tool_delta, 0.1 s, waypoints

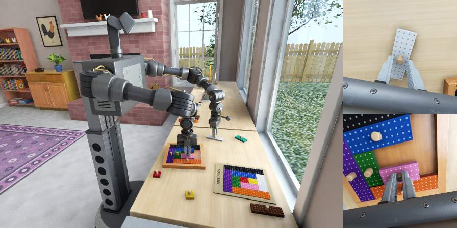R 71 613 895, 0 100 0, 99 0 -11, 12. L 287 623 1139, 0 100 0, -50 0 -87, 28. Base. Camera 1382, -1 37 93, 100 4 0

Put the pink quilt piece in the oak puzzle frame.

R500499502500500500488 L500500504500499501500 B500500500
